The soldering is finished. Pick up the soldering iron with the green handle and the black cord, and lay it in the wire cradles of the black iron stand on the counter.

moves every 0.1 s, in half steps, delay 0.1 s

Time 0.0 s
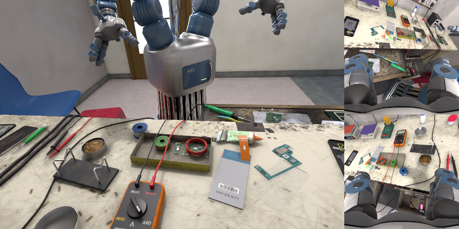C533 R452532403520563425405530500115t500428616i515570617m485570617e446433486 L581523437446552433416457534115t500572616i515429617m485429617e586441523

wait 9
R502500500
R517504498506494499500t500505500i500494500m500494500
R536508494511488498500t500511500i500488500m500488500
R555512494517484498500t500511500i500489500m500489500
R567516495521480497500t500510499i500490499m500490499
R573518496523478499500t500510499i500490499m500490499
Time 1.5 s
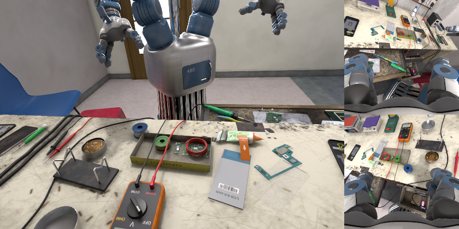C533 R459534402526569432405531495101t500437617i515560618m485560618e446434484 L581523436446552433416457534115t500572616i515429617m485429617e586441523

R576520499522476503500t500511500i500489500m500489500
R573520503521478505500t500511499i500488498m500488498
R568520506519480505500t500512497i500488496m500488496
R568522508517480506500t500512494i500488493m500488493
R573528511519476508500t500513492i500488493m500488493
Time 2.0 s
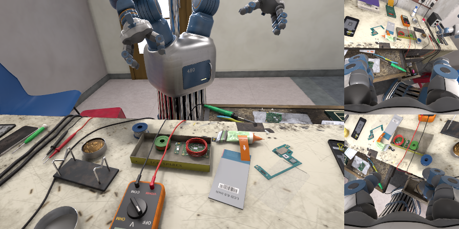C533 R479539401536581454407531482070t500452615i515545616m485545616e447436475 L581523436446552433416457534115t500572616i515429617m485429617e586441523

R579532512518474512500t500510495i500493497m500493497e545508449
R587536516517474516500t500506498i500495499m500495499e566508448
R596540520514472520500t500501499i500498499m500498499
R595546522508474520500t500501499
R593550522504474519500t500509495i500492496m500492496
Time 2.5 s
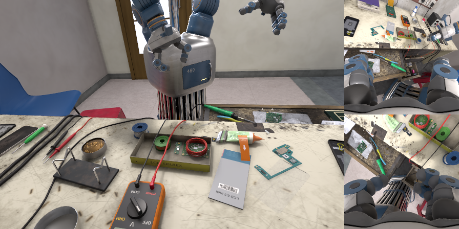C533 R502548405533591475410523464046t500465609i515534610m485534610e460439461 L581523436446552433416457534115t500572616i515429617m485429617e586441523

R591556525502474519500t500502499i500498499m500498499
R589560525498476518500
R584564526494478515500
R580568527491480512500i500501501m500501501
R576572528489480510500
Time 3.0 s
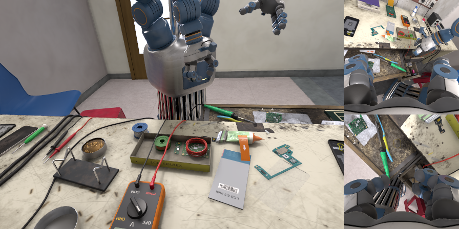C533 R526564411522596482418508444041t500468607i515531609m485531609e491446453 L581523436446552433416457534115t500572616i515429617m485429617e586441523

R569574529490482508500
R562574525490484506500
R552570523491488504500
R537558519493492503500
R523542514496494501500
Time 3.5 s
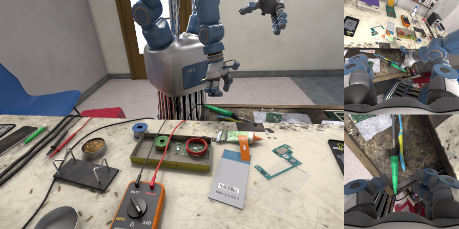C533 R545585418517596476427496431042t500467607i515531609m485531609e518461453 L581523436446552433416457534115t500572616i515429617m485429617e586441523

R514524509496496499500
R507512504
hold
R500500500
hold
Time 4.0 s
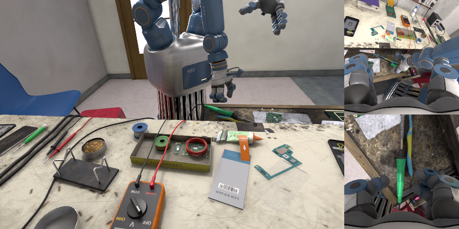C533 R549591420518595474429494429042t500467607i515531609m485531609e524466453 L581523436446552433416457534115t500572616i515429617m485429617e586441523

hold
R500514500t500503500i500496500m500496500
R500528500500498500500t500504500i500495500m500495500
R500540500t500504500i500495500m500495500
R500544500i500498500m500498500
R500544500t500504499i500497499m500497499
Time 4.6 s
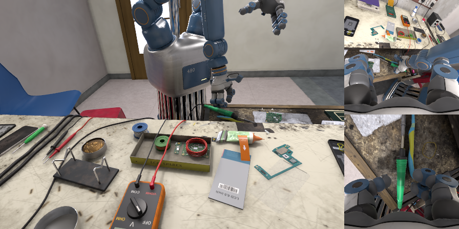C533 R549598420518595474430494429034t500471607i515527609m485527609e525471451 L581523436446552433416457534115t500572616i515429617m485429617e586441523

R498540501t500501500i500498500m500498500
R500532502t500503499i500497499m500497499
R500526502t500507496i500493497m500493497
R500518500t500501500i500499500m500499500
R500510500t500499502i500501501m500501501
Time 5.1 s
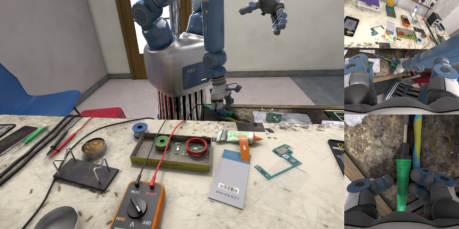C533 R549608420518595474430494429024t500476606i515523608m485523608e528480447 L581523436446552433416457534115t500572616i515429617m485429617e586441523

R498506500
hold
hold
hold
Rt500502501i500497500m500498500
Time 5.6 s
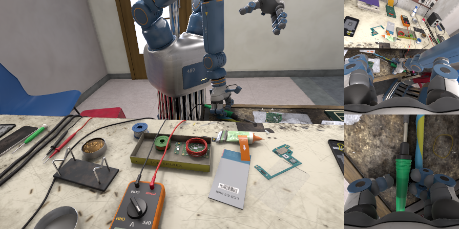C533 R549609420518595474430494429028t500474607i515525609m485524609e528481446 L581523437446552433416457534115t500572616i515429617m485429617e586441523

R500502500t500504500i500495500m500495500
Rt500504500
Rt500505500i500495500m500495500
Ri500495500m500496500
R498502501t500499500i500500499m500499500
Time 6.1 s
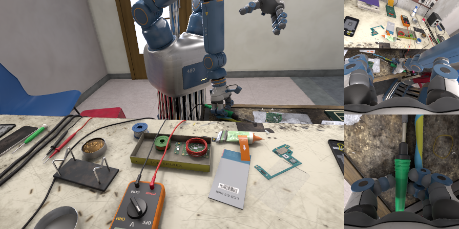C533 R549609420518595474430494429019t500479608i515520610m485520609e528482446 L581523436446552433416457534115t500572616i515429617m485429617e586441523

Rt500505496i500495496m500496497
Rt500511492i500490493m500491494
Rt500515488i500486491m500488492
Rt500513490i499488492m499489493
Rt500511492i499489493m499490494
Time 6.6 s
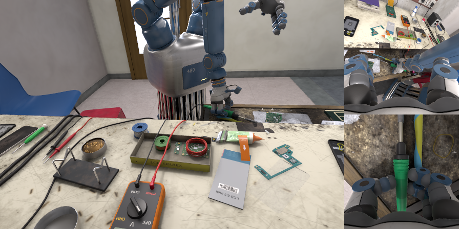C533 R549609420518595474430494429016t500481606i516519609m486519608e528482446 L581523436446552433416457534115t500572616i515429617m485429617e586441523

Rt500509495i499490494m499491495
hold
R500498500t500510493i499489493m499490494
R497482503t500512491i499488492m499488493
R495460505t500510493i499490493m499490494
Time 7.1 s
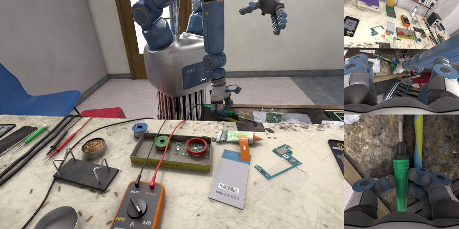C533 R548608420518595474430494429016t500480606i516519610m486519609e528482446 L581523436446552433416457534115t500572616i515429617m485429617e586441523

R492436506t500509494m499491495
R488420507t500510493m499491494
R483414502t500511492i499488491m499489493
R479416495t500513490i499487490m499488492
R476430490i499486490
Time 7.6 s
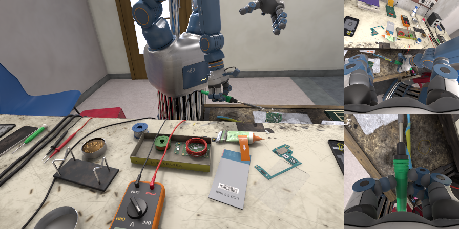C533 R545589421518595474430494429016t500481606i516519610m485519609e522466452 L581523436446551433416457534115t500572616i515429617m485429617e586441523

R475452486t500514490m499487492
R484476490
hold
R500498500
hold
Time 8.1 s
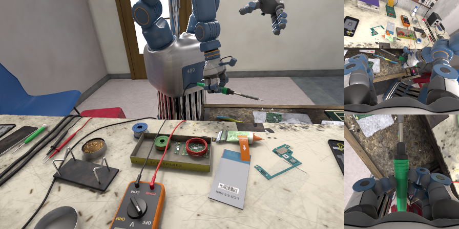C533 R541580419518595474430494429016t500481606i516519610m485519609e514456454 L581523436446552433416457534115t500572616i515429617m485429617e586441523

hold
hold
R483484492498498500500
R465466484496496499500
R444454475494496499500 L498498501
R428450465492496500500
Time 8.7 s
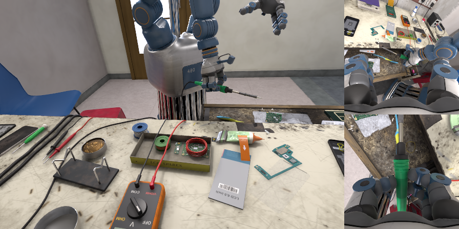C533 R537577417519595473431493428016t500481606i516519610m485519609e510453454 L581523436446551433416457534115t500572616i515429617m485429617e586441523

R418454456489494502500t500513491i499485489m499486491
R415462449488494506500
R412468445490494508500
R410474444491494510500
R409480442491492512500
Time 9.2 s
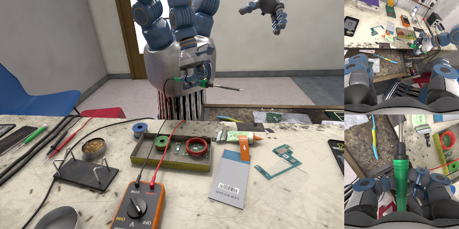C533 R516565405518592466435485425016t500481607i516519610m485519609e491445453 L581523437446551433416457534115t500572616i515429617m485429617e586441523

R412484438493492513500
R412488436495492511500
R412492436498492510500
R410496436498490508500
R412500436499488506500
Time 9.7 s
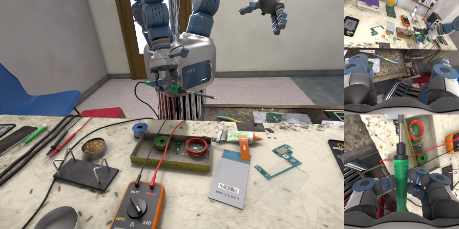C533 R491562388511592462443474422016t500481607i516519610m485519609e475446448 L581523437446552433416457534115t500572616i515429617m485429617e586441523

R412502436499488506500
R413504434499488504500e409538477
R413506432500488500500e405546478
R411508432499488498500
R413510432497488497500
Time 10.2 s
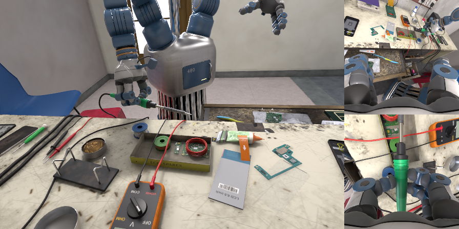C533 R467562369511592463454472416016t500481607i516519610m485519609e452455441 L581523437446552433416457534115t500572616i515429617m485429617e586441523

R415512433497488497500
R417514431496488499500
R418516429496490499500
R423516433496492501500
R430514438496494501500
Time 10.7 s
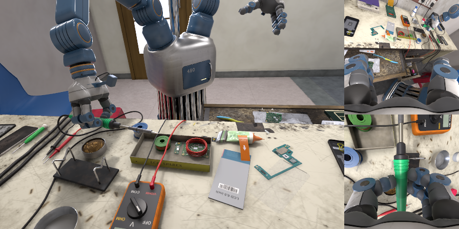C533 R444566350517591463463471412016t500481607i516519610m485519609e435474435 L581523437446552433416457534115t500572616i515429617m485429617e586441523

R446510448496496501500
R460508462496498501500i499485488
R475504476
R486502489
R495500495
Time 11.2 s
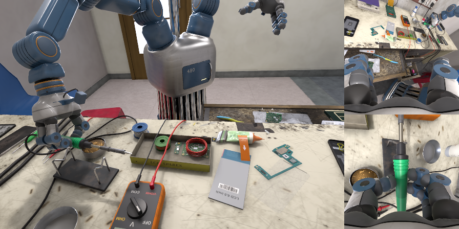C533 R431569338518590461467468411016t500481607i516519610m485519609e432490430 L581523436446552433416457534115t500572616i515429617m485429617e586441523

hold
hold
hold
R492506500
R484514498
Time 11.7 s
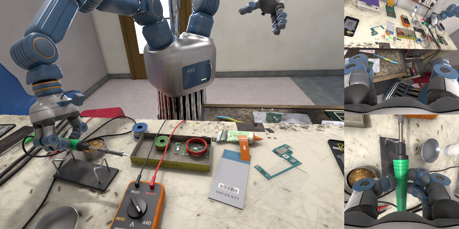C533 R430570337517590460467468411016t500481607i516519610m485519609e432491429 L581523437446552433416457534115t500572616i515429617m485429617e586441523

R484526498
R490534500
R496536499500500502500t500510493i499487489m499489492
R500532500t500508495i499488490m499490493
R500526500
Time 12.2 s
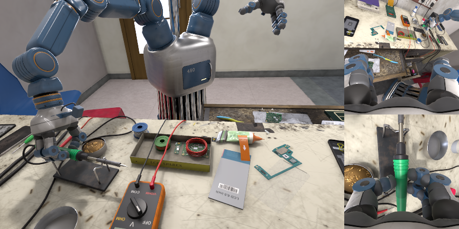C533 R427578337517590461467468411016t500481607i516519610m485519609e432498428 L581523437446552433416457534115t500572616i515429617m485429617e586441523

R498520501m499491494
R500514502
R500510500
Rt500510494i498489492m498492495
Rt500511493
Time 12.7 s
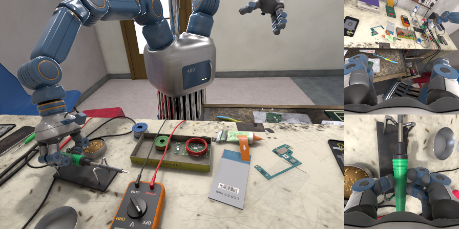C533 R427582337517590460467467412016t500479608i516518609m486517608e432501427 L581523437446551433416457534115t500572616i515429617m485429617e586441523

Rt500513491i498488491m498491494
Rt500514489i498487490m498490493
hold
Rt500507496i499493496m499495497
R500502502t500500501i500499500m500499500
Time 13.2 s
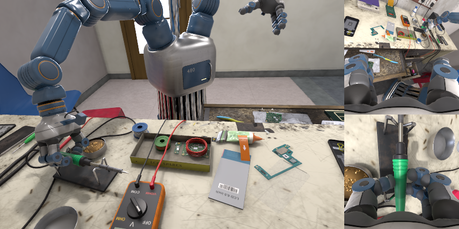C533 R427582337517590460467467412016t500479608i516518609m485517608e432501427 L581523437446551433416457534115t500572616i515429617m485429617e586441523

Rt500499500i500501500m500501500
Rt500498500i500502500m500502500
Rt500498500i500503500m500502500
Rt500496500i500504500m500503500
Rt500490499i500509500m499510500
